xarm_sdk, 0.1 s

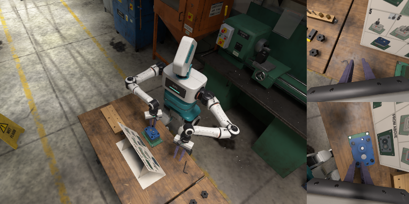R 403 17 975, 0 0 -100, 83 -56 0, 19. L 487 341 1000, 33 8 -94, 22 -98 0, 32. Base. Camera 1111 630 2310, -50 -44 -75, -69 72 4
right.set_servo_cartesian([403.4, 16.9, 974.8, -179.9, -0.1, 56.2])
right.set_gripper_position(126)
left.set_servo_cartesian([487.5, 341.1, 999.6, -179.8, -19.9, 12.7])
left.set_gripper_position(212)
base.move(0.0, 0.0, 0.0)

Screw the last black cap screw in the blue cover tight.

right.set_servo_cartesian([403.4, 16.9, 974.8, -179.9, -0.1, 84.7])
left.set_servo_cartesian([487.5, 341.2, 999.5, -179.8, -19.8, 12.7])
base.move(0.1, 0.0, 0.0)
